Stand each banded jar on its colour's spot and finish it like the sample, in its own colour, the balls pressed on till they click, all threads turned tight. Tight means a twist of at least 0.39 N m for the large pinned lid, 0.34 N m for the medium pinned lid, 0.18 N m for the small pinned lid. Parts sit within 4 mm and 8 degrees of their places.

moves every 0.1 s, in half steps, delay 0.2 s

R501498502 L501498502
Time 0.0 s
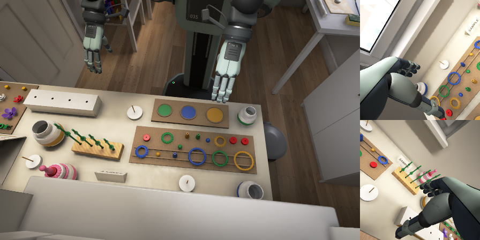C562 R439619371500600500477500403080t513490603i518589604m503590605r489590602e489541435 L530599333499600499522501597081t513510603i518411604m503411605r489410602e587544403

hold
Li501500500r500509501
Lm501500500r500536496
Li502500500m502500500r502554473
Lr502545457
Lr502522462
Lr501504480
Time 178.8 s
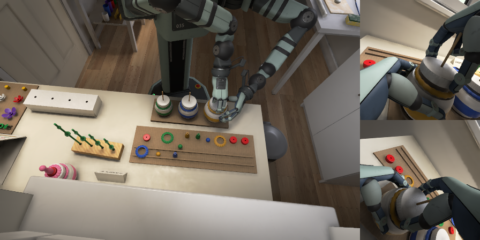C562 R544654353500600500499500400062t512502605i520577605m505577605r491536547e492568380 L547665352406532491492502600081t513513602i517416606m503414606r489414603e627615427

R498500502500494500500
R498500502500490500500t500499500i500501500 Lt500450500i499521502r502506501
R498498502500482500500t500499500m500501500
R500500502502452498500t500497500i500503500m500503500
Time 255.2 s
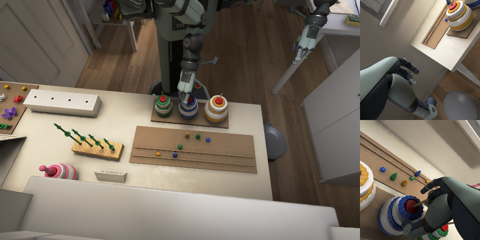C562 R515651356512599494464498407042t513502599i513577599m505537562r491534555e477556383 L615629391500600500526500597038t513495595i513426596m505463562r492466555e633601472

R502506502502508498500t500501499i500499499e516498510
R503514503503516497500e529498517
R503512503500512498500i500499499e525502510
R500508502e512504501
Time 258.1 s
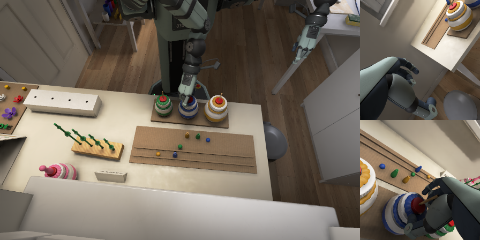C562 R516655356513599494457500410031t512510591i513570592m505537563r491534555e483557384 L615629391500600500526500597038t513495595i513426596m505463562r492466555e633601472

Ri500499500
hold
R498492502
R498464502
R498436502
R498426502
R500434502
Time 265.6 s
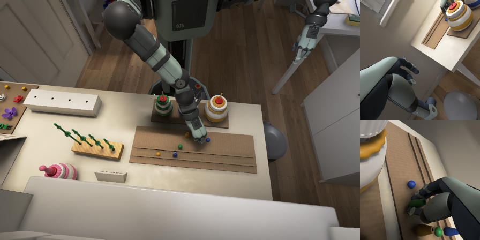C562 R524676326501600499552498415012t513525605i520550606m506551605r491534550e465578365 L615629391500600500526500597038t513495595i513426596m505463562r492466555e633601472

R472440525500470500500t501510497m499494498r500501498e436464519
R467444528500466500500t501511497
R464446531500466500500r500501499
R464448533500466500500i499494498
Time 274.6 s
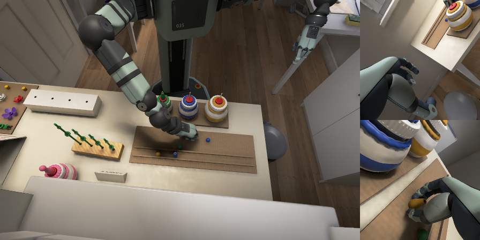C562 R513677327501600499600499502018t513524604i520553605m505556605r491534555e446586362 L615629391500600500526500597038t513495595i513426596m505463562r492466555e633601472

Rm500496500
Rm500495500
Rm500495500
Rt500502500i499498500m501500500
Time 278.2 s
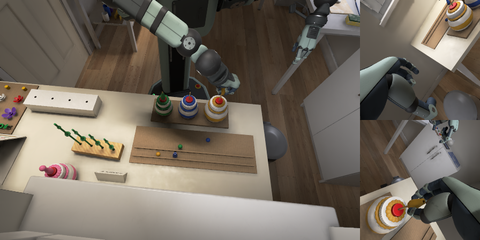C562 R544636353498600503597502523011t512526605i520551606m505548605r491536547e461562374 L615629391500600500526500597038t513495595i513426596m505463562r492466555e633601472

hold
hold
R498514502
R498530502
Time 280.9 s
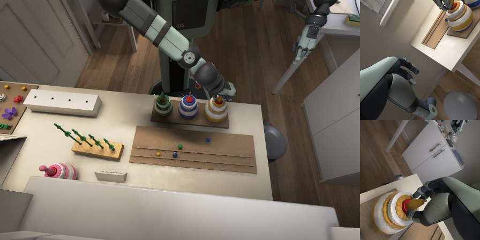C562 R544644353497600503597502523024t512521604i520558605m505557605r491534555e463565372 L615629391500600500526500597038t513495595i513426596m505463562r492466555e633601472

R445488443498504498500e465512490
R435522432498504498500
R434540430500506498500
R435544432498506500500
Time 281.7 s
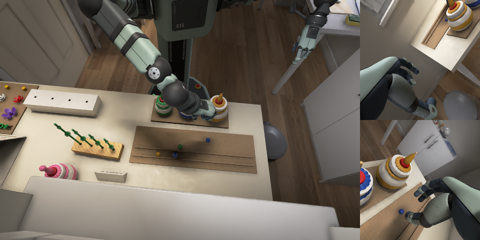C562 R523645329499600501599501516032t512517604i520562605m505561605r491534555e451569369 L615629391500600500526500597038t513495595i513426596m505463562r492466555e633601472

R438550437498508500500
R442548440498506500500
R453540453498504500500
R467530466
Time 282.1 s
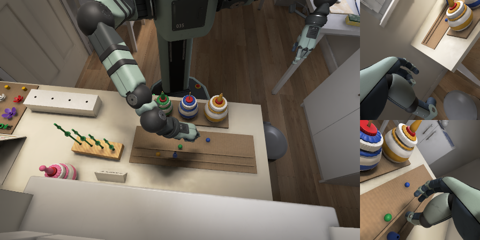C562 R509656314500600500599500511032t512517604i520562605m505561605r491534555e448580364 L615629391500600500526500597038t513495595i513426596m505463562r492466555e633602472

R481514484
hold
R498498502
hold
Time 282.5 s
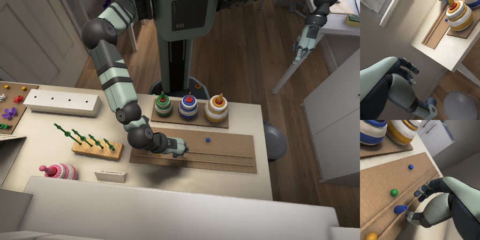C562 R502663306501600499600499509032t512517604i520562605m505561605r491534555e448587362 L615629391500600500526500597038t513495595i513426596m505463562r492466555e633602472

R500504502
R500522502
R498538502500500498500
R498544502
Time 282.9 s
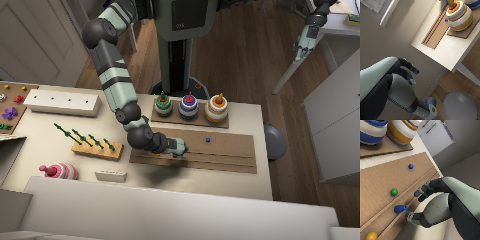C562 R502663306501600499600499509032t512517604i520562605m505561605r491534555e448588362 L615629391500600500526500597038t513495595i513426596m505463562r492466555e633602472

R498544502
R500534502
R498522502
R498510502
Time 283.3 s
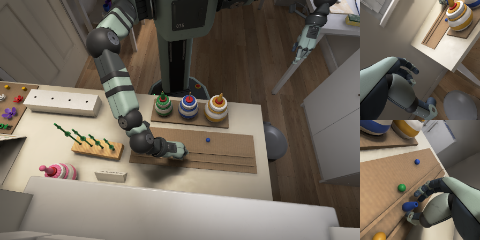C562 R502673306501600500600499509032t512517604i520562605m505561605r491534555e449594360 L615629391500600500526500597038t513495595i513426596m505463562r492466555e633602472

hold
hold
Rt500502500i500499500m500499500
Rt500505500i500496500m500495500
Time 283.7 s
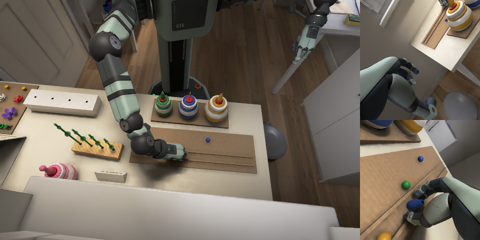C562 R502676306501600499600499509032t512517604i520562605m505561605r491534555e449596360 L615629391500600500526500597038t513495595i513426596m505463562r492466555e633602472

hold
Ri500496500m500495500
Rt500504500i500496500m500495500
Rt500504500i500496500m500495500
Rt500504500i500496500m500495500
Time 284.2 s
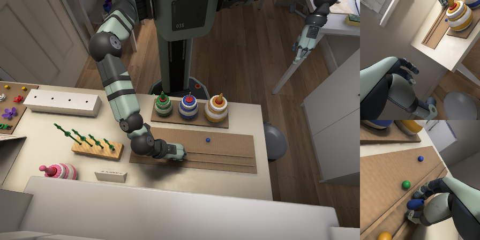C562 R501676306501600499600499509024t512520604i520558605m505556605r491534555e450596360 L615629391500600500526500597038t513495595i513426596m505463562r492466555e633602472

R500500502t500504500i500496500m500495500
Rt500504500i500496500m500495500
Rt500499500i499496500m500499500
Rt500499500
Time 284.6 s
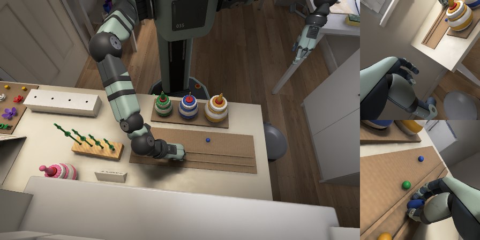C562 R502676306501600500600499509015t512524604i520553605m505551606r491534555e450596360 L615629391500600500526500597038t513495595i513426596m505463562r492466555e633602472

Rt501505499i499499500m500497499
Rt501511497i500499499m500495498r500500498
Rt501509498i500500499m500497498
Ri500498499m500496498r500500497
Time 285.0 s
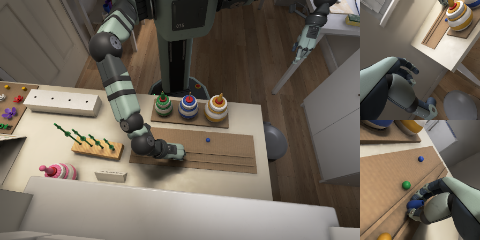C562 R502676306501600500600499509013t512524605i520551605m505550606r491534555e450596360 L615629391500600500526500597038t513495595i513426596m505463562r492466555e633602472

Rt500507498i499496499
Rr500500498
Rr500500498
Rt500508498r500500498
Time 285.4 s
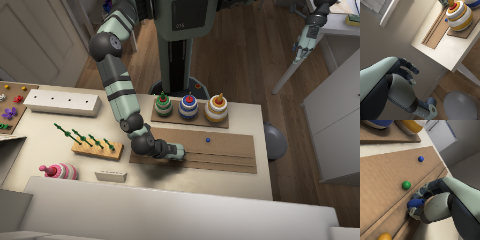C562 R502676306501600500600499509012t513526604i520552605m505550605r491534552e450596360 L615629391500600500526500597038t513495595i513426596m505463562r492466555e633602472

R497494503m500495498r500500498
R500472508t501508498r500501498
R502446519500498500500r500501498
R507430541500494500500t501509498r500501498
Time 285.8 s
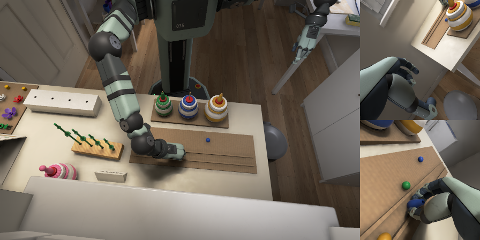C562 R502675306501600500600499509012t512526604i520552605m505550605r491534550e449596360 L615629391500600500526500597038t513495595i513426596m505463562r492466555e633602472

R514426565500488500500
R518430576500486500500t500510497i499496499r500501499e477434528
R518434578500486500500i499495499m499494498r500501499e475442529
R520436578500486500500r500501499
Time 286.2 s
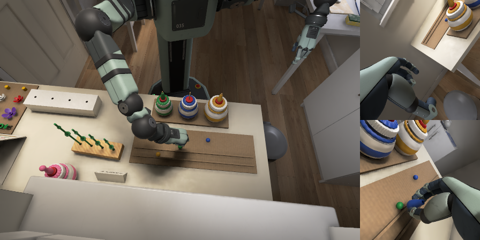C562 R504660317501600499599499515012t513526604i520552605m505549605r491535548e446582364 L615629391500600500526500597038t513495595i513426596m505463562r492466555e633602472

R520436578500486500500i499495498
R519438580502486500500
R521440582502486498500
R520444584502486498500
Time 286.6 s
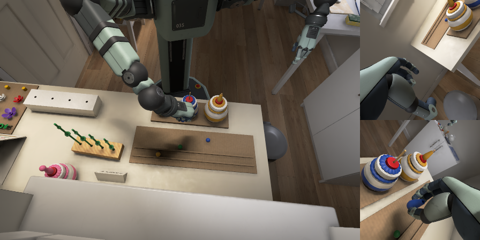C562 R509646334501600499597499526011t512527604i520551605m504549605r491536547e441568372 L615629391500600500526500597038t513495595i513426596m505463562r492466555e633601472

R519450580500488500500
R514468567500492500500
R510486549
R505496526
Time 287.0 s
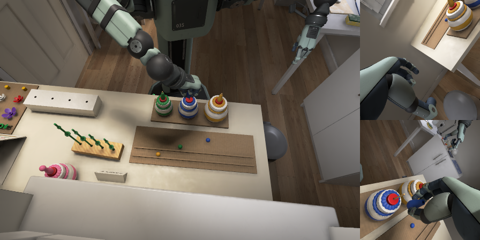C562 R513635352501600499594499535011t512526604i520551605m504549605r491536547e438559380 L615629391500600500526500597038t513495595i513426596m505463562r492466555e633601472

hold
hold
hold
R498508502498498500500
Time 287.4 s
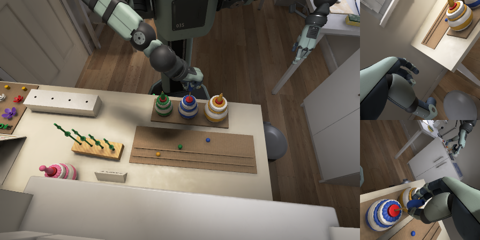C562 R515634356501600499593499536011t512526604i520551605m504549605r491536547e437557382 L615629391500600500526500597038t513495595i513426596m505463562r492466555e633601472

R498516502496496499500
R498516502496498499500
R498514502
R498512502
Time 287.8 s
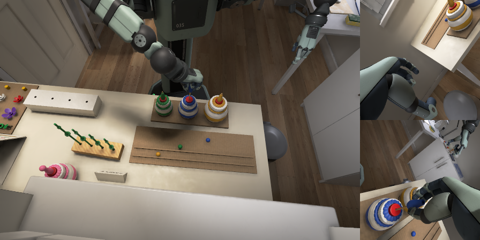C562 R515636356502600498593499537011t512526604i520551605m504549605r491536547e437557381 L615629391500600500526500597038t513495595i513426596m505463562r492466555e633601472

R498510502
hold
hold
hold
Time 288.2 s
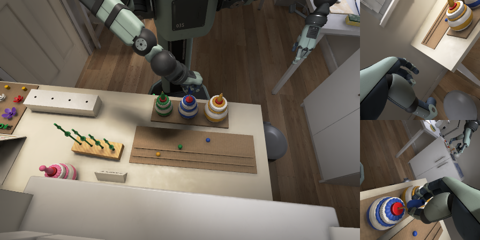C562 R515639356502600497593499537011t512526604i520551605m504549605r491536547e438558380 L615629391500600500526500597038t513495595i513426596m505463562r492466555e633601472

R498514502
R498530502
R498536502
R498534502
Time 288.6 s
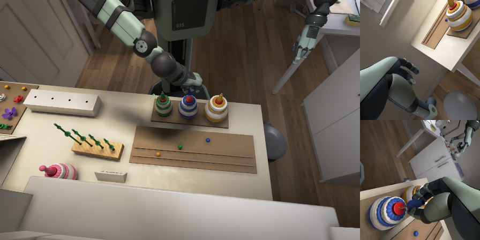C562 R515641356502600497593500537011t512526604i520551605m504549605r491536547e438559380 L615629391500600500526500597038t513495595i513426596m505463562r492466555e633601472

R498526502
R498518502t500507498i500497499m500496498
R498510502t500503500i500499500m500499500
Rt500499500i500501500m500501500
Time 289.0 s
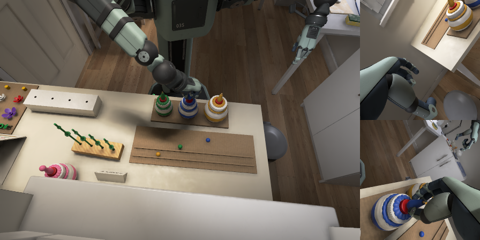C562 R515648356502600497593499537011t512526604i520551605m504549605r491536547e440561377 L615629391500600500526500597038t513495595i513426596m505463562r492466555e633601472

hold
Ri500501500m500501500
Rt500499500i500501500m500501500
Rt500497500i500503500m500503500
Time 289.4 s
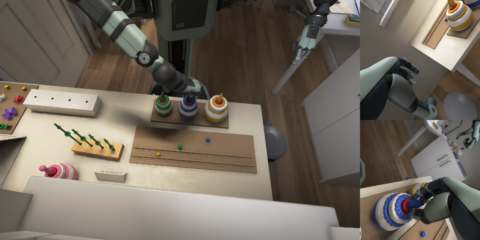C562 R515649356502600497593499537014t512525604i520553605m504550606r491536547e440562376 L615629391500600500526500597038t513495595i513426596m505463562r492466555e633601472

Rt500494500i500506500m500508500r500499502
Rt501496500r500498505
Ri500503500r500498506
Rm501502499r500499505
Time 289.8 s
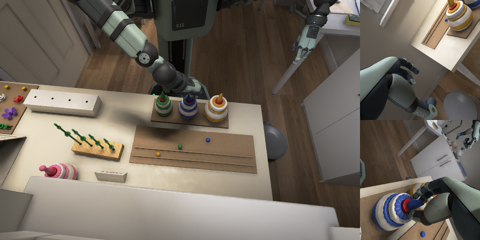C562 R515649356502600497593499537022t512521604i520557605m504555606r491535548e440562376 L615629391500600500526500597038t513495595i513426596m505463562r492466555e633601472

Rr500500504
hold
hold
Rr500500501
